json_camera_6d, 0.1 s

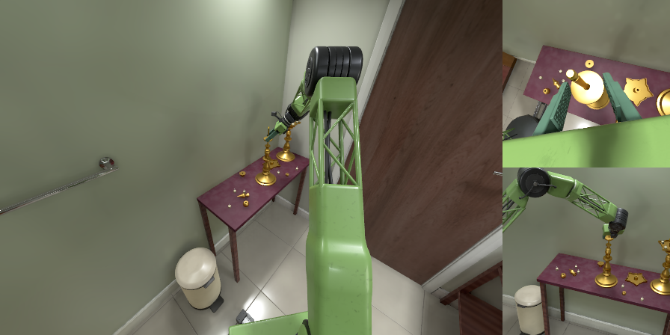R 100 -179 1081, -64 53 55, 22 -57 80, 55. Base. Head -9 35. Camera 1504, 0 -81 -58
{"arm": {"position": [0.100, -0.179, 1.081], "rotation": [-0.734, -0.632, -0.248, 0.218, -0.566, 0.795], "gripper": 0.055}, "base": [0.000, 0.000, 0.000], "head": [-0.150, 0.619]}

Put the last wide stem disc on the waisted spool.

{"arm": {"position": [0.100, -0.161, 1.094], "rotation": [-0.735, -0.631, -0.248, 0.219, -0.567, 0.794], "gripper": 0.046}, "base": [0.000, 0.000, 0.000], "head": [-0.148, 0.620]}
